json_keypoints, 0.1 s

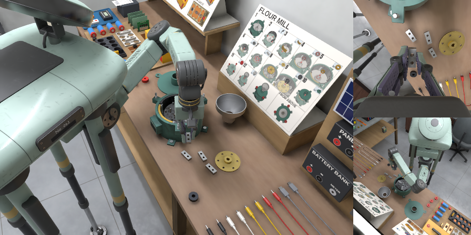R 318 -298 940, -1 -1 -100, 58 -82 0, 16. Base. Camera -224 -598 1651, 59 38 -71, 53 -85 0
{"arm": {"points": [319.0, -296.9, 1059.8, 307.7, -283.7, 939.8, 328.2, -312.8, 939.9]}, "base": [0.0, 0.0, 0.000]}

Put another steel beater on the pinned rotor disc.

{"arm": {"points": [352.5, -255.5, 1078.8, 348.5, -246.3, 958.8, 356.0, -264.9, 958.8]}}
